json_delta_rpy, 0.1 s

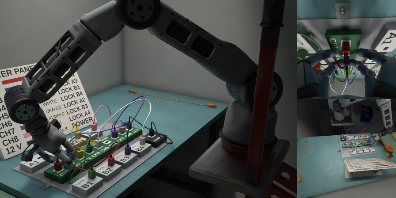R 742 344 35, 0 -51 -86, 100 0 0, 46, tips 18 -30 130, 18 31 129, -18 13 144, -18 -14 144. Base. Camera 50 986 533, 50 -81 -31, -85 -53 1

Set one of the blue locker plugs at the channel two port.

{"arm": {"position": {"x": -1.0, "y": -0.3, "z": -4.4}}}
